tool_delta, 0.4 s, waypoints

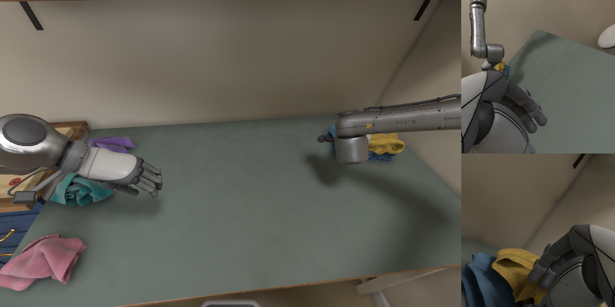R 458 484 545, 37 83 42, 55 -56 62, 27, tips 15 29 134, 25 72 135, 6 73 135, -11 71 132. L -216 409 263, 15 97 17, -99 15 0, 35, tips 14 -25 134, 25 -76 136, 6 -76 136, -11 -77 132. Base. Head 0 46. Camera 1342, 0 72 69, 100 0 0

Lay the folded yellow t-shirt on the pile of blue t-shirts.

R499500504500500500486t502507500i500492500m500492500r500494500 L500500500500500500501t500499500i500500500m500501500r499500500 B500500500
